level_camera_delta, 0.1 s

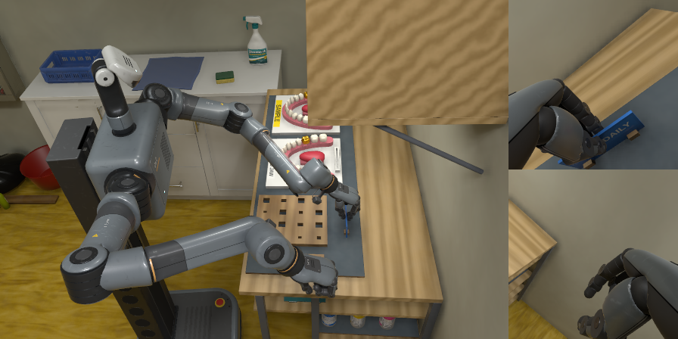R 59 940 580, 0 100 -1, 100 0 1, 13, tips 17 26 123, 25 66 125, 6 44 75, -13 40 67. L 201 1213 1024, 1 100 0, -100 1 10, 1, tips 17 -36 125, 24 -53 126, 6 -54 125, -13 -40 67. Camera 1270, -7 69 72, 100 9 0

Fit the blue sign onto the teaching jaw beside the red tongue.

R500500500500500500501t500499500i500500500m500499500r500500500 L500501500500500500499t501489495i500505497m500503497r500500497
